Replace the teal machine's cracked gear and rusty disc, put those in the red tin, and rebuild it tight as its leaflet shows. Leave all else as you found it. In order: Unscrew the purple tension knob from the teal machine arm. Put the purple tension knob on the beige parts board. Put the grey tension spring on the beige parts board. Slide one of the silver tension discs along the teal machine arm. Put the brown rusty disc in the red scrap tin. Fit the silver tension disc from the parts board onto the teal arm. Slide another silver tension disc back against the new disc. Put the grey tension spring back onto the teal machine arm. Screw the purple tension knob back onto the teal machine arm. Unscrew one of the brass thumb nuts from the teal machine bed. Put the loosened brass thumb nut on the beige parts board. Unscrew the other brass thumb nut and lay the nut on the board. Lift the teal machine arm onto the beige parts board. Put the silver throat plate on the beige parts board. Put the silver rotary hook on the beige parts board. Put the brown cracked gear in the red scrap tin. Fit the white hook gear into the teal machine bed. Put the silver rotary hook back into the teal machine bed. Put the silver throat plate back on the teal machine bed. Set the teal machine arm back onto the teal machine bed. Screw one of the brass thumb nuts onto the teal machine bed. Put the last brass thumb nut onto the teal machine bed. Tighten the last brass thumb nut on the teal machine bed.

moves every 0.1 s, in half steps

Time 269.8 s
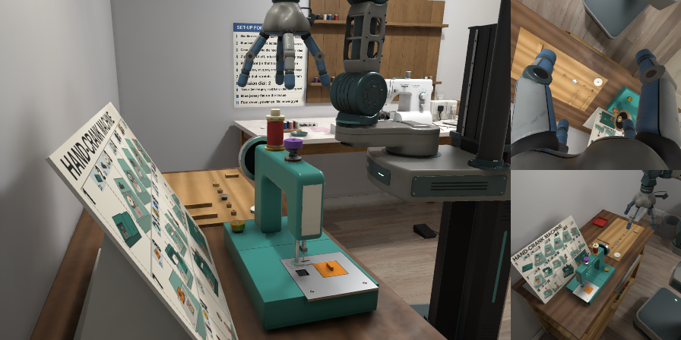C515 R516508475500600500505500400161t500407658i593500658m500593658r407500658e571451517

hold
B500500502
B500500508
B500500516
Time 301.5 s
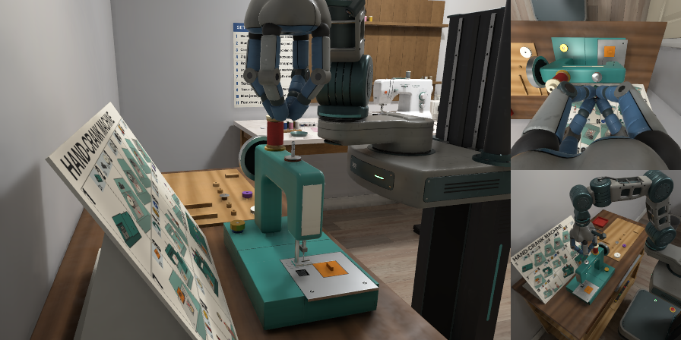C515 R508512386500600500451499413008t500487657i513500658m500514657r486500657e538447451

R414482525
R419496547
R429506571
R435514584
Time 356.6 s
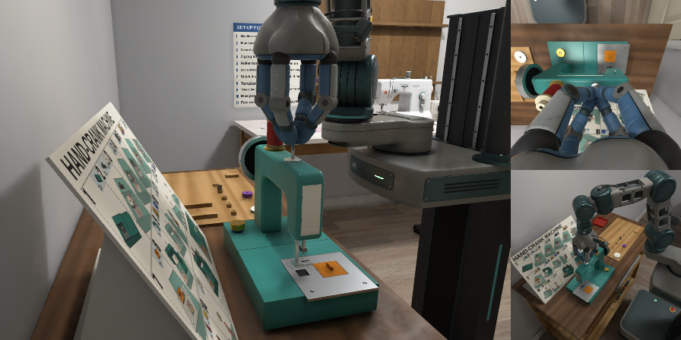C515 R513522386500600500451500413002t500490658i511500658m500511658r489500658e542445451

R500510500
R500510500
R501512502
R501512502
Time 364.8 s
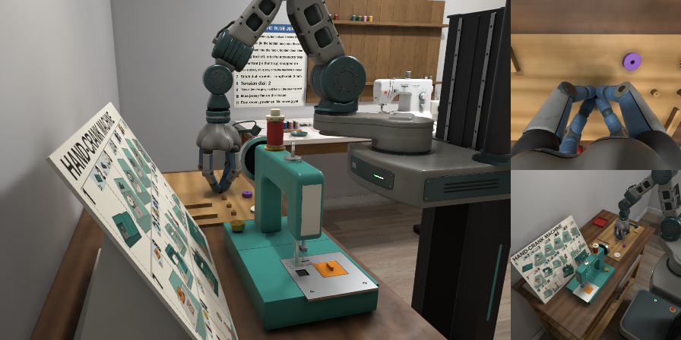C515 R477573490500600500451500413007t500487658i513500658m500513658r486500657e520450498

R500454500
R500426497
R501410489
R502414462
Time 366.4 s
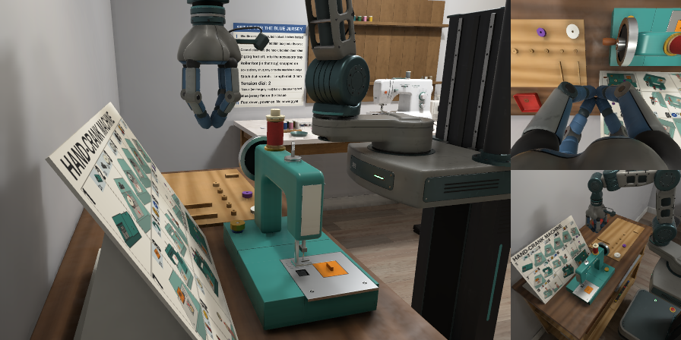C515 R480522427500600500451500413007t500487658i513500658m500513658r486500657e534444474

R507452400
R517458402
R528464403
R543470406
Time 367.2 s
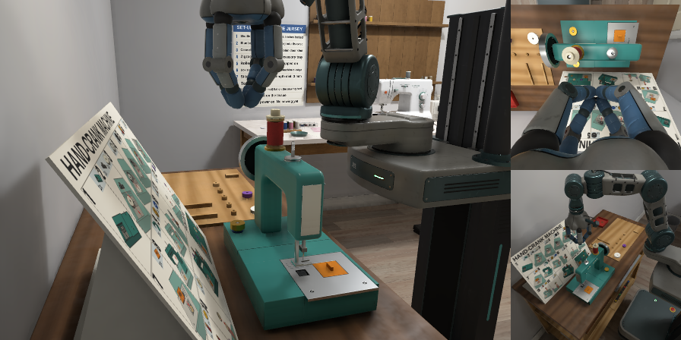C515 R497510388500600500451500413007t500487658i513500658m500514658r486500657e536447449

R587508466
R580524490
R562536500
R535544502
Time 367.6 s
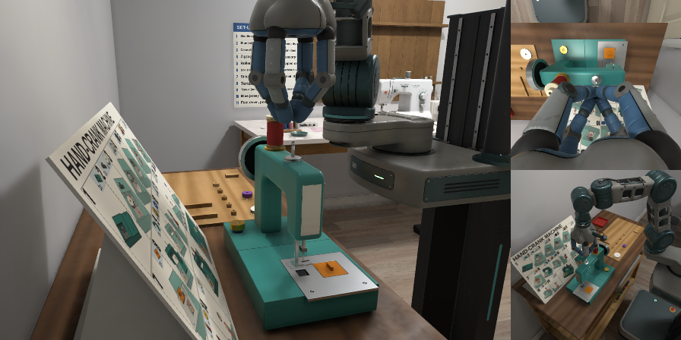C515 R513515385499600500451500413007t500487658i513500658m500514658r486500657e543445450

R513544502
R500528503
R498510501t500506497i490501495m501488494r509501495
Ri490501495m501488494r509501495
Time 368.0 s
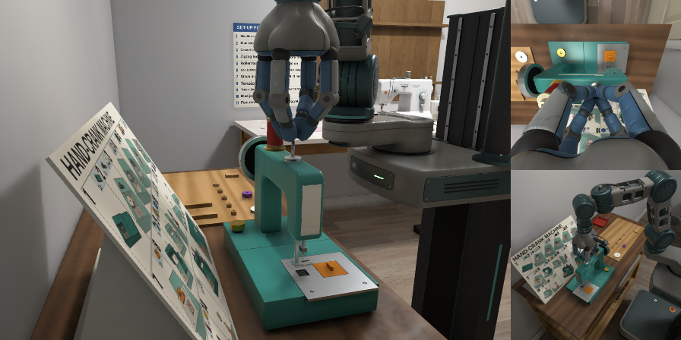C515 R513520386500600500451500413007t500487658i513500658m500513658r486500657e543445451

Ri490501495m501488494r509501495
Ri490501495m501488494r509501495
R500504500i490501494m501488494r509501495
R500508500i490501494m501488494r509501495
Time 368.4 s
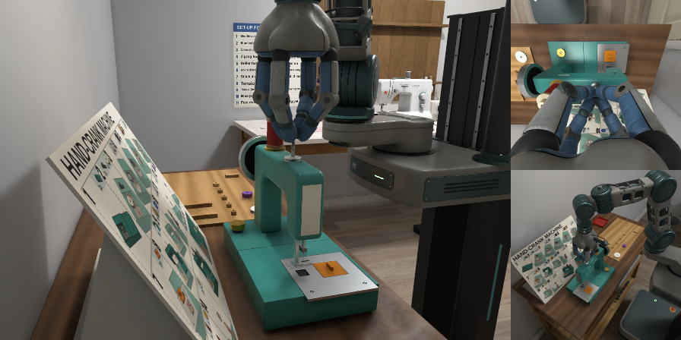C515 R513521386500600500451500413007t500487658i513500658m500513658r486500657e543445451

R500512500i490501495m501488494r509501495
R500512500i490501495m501488494r509501495
R500512500i490501495m501488494r509501495
R500512500i490501495m501488494r509501496
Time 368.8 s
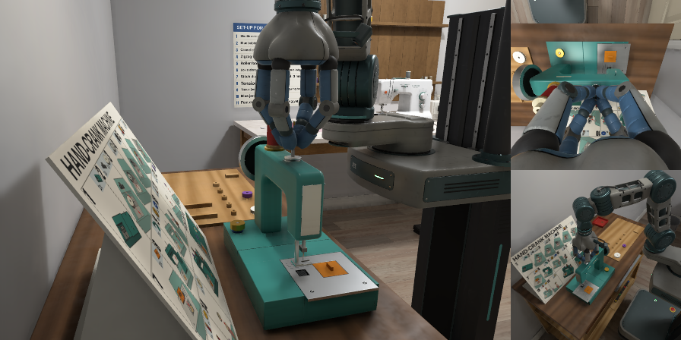C515 R513523386500600500451500413007t500487658i513500657m500513658r486500657e542445450

R500512500i490501495m501488494r509501496
R500510500i490501495m501488494r509501496
R500510500i490501495m501488494r509501495
R500512500i490501495m501488494r509501495
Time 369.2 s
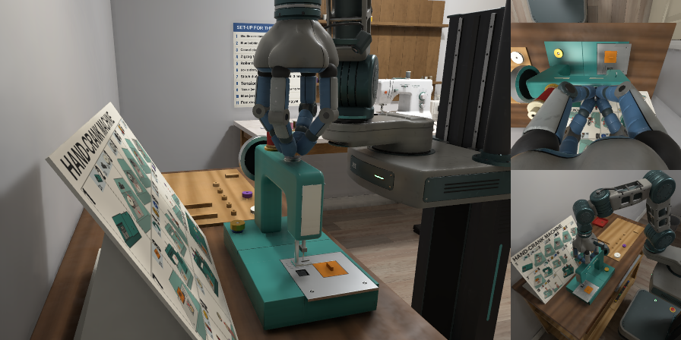C515 R513526385500600500451500413007t500487658i513500657m500513658r486500657e542446450

R500512500i490501495m501488494r509501495
R500510500i490501495m501488494r509501495
Ri490501495m501488494r509501496
R500500500i490501495m501488494r509501496
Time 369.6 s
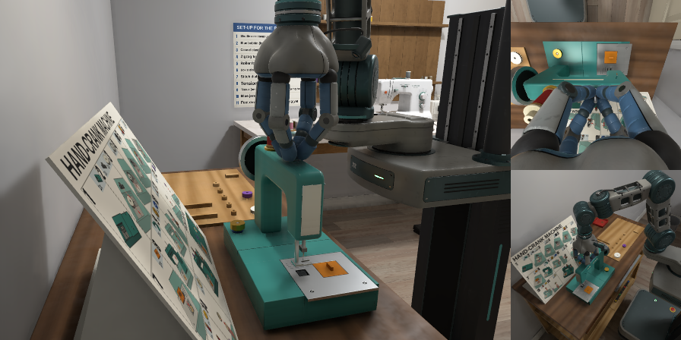C515 R513527385500600500451500413007t500487658i513500657m500513658r486500657e542446449

Ri490502495m501488494r509502496
Ri490502495m501488494r509502495
Ri490502495m501488494r509502495
Ri490502495m501488494r509502495
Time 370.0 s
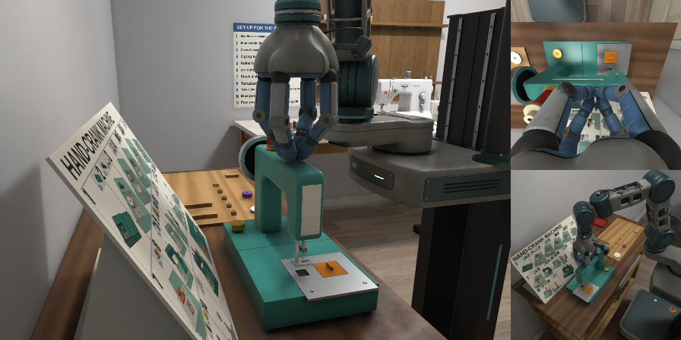C515 R513527385500600500451500413007t500487658i513500657m500513658r486500657e542446449

Ri490502495m501488494r509502496
Rt500505498i492501496m501490495r507501497
Rt500502499i497500498m500496498r503500498
Rt500499500i501500500m500501500r499500500
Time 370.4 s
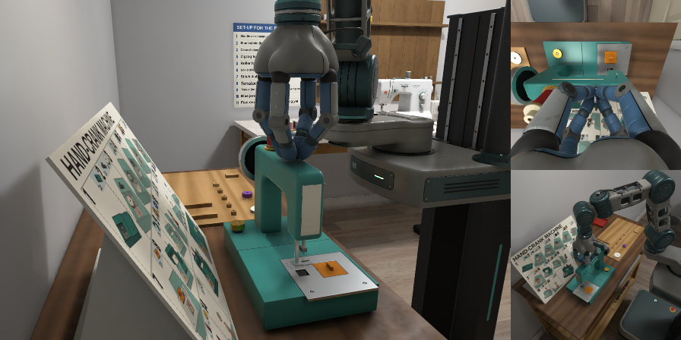C515 R513527385500600500451500413008t500487658i513500658m500514658r485500657e542446449

Rt500497500i503500500m500503500r497500500
Rt500495500i505500500m500505500r495500500
Rt500489499i510500499m500511499r489500499
Ri508500500r493500500
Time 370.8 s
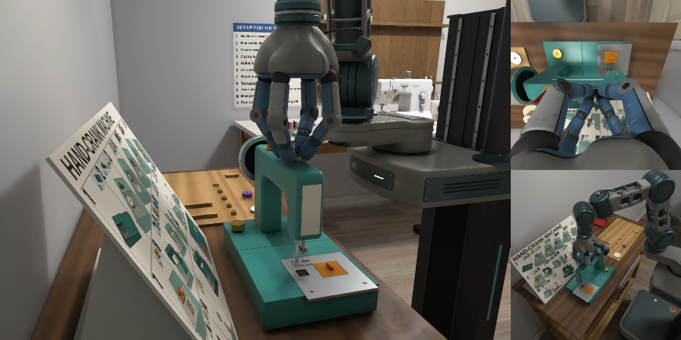C515 R513527385500600500451500413023t500479657i520500657m500521658r478500657e542446449

Rt500495499m500506499r496500500
Rt500499500m500501500
hold
R500496500
R501480502t500501500
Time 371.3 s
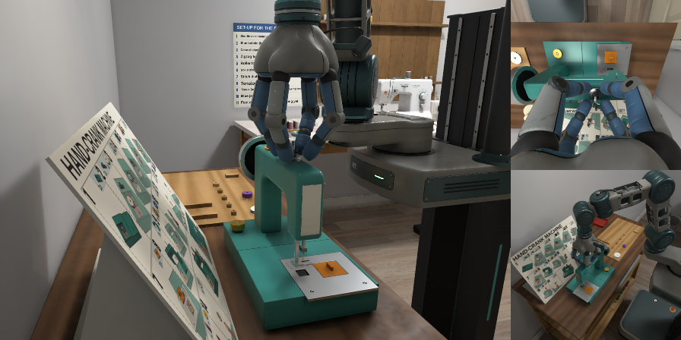C515 R513527385500600500451500413029t500476657i523500657m500524658r476500657e542446449

R501460502
R507438505
R517426511t500495500i506500500m500505500r495500500
R543436529t500484500i516500500m500516500r484500500
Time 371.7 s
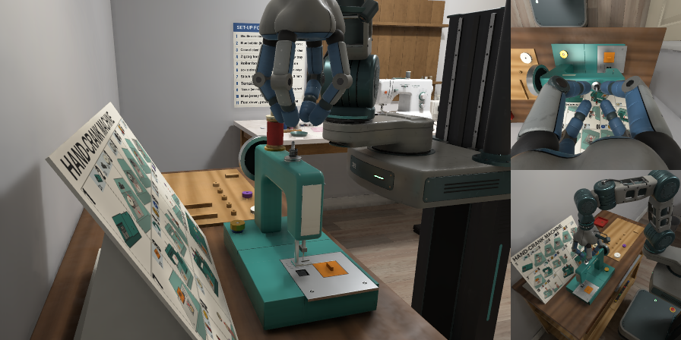C515 R516513387500600499451499413033t500474657i526500658m500526658r474500657e544444453

R564456548m500515500
R557478570
R535494588
R511506603
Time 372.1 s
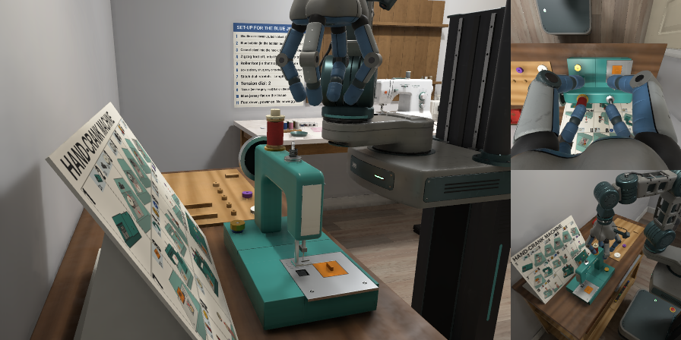C515 R526510403499600499451499413059t500461657i539500658m500539658r461500657e550442468

R499512611
R496514613
R493516613
R488524607
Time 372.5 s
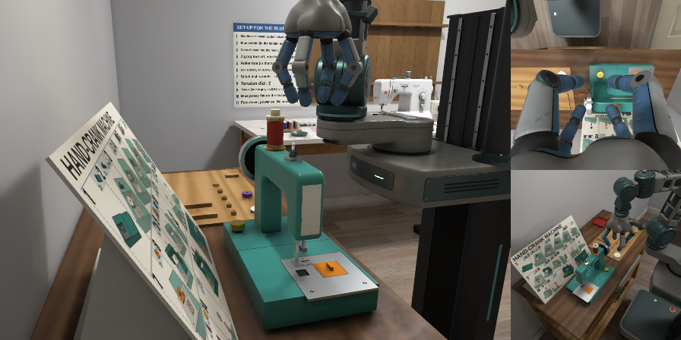C515 R525513426499600499451499413060t500461657i539500658m500539658r460500657e555444490

R479534599
R467546591
R459556585
R452562580
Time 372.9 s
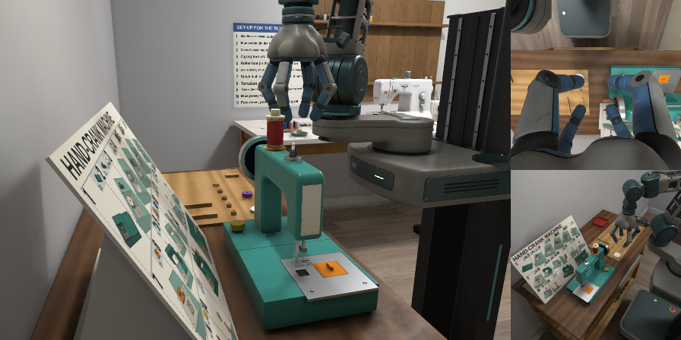C515 R518523445500600499451500413060t500461657i539500658m500539658r460500657e560446502

R450564577
R451566575
R450566574
R448566575e470486502
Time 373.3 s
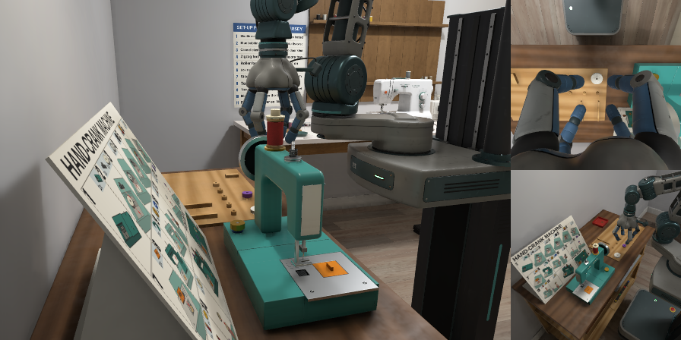C515 R508537461501600500451500413060t500461657i539500658m500539658r460500657e560444502

R448566575e452486509
R450566577e445492510
R450566574e446498504
R460568558e445506500
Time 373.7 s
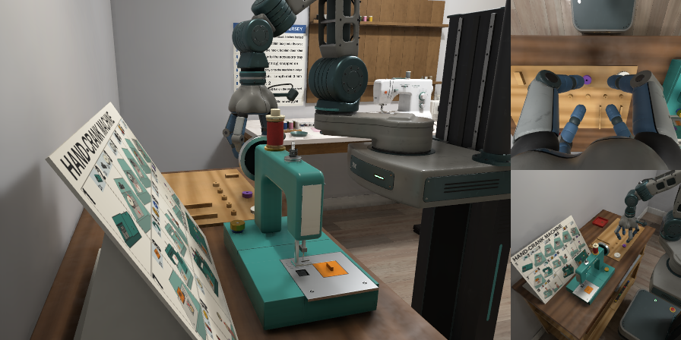C515 R498552477501600500451500413060t500461657i539500658m500539658r460500657e549442504

R471568540e445510494
R486560520e453510488
R494550505e463510487
R499532498e478508492
